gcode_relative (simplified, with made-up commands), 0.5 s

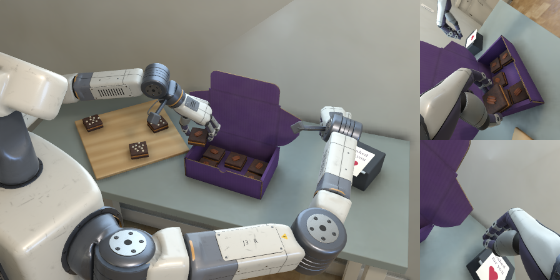R 785 -216 985, 30 17 -94, 80 49 34, 0, tips 15 42 124, 21 53 126, 4 52 125, -13 51 121, -28 53 109. L 605 84 946, 23 12 -97, -45 89 0, 49, tips 15 -13 124, 24 -77 125, 6 -77 125, -10 -41 62, -21 -39 57. Camera -180 -611 1835, 58 48 -66, 64 -77 -1

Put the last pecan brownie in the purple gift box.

T2 G91 G1 X12.7 Y-84.2 Z-1.9 A-0.1 B0.2 C-9.0 S44.2
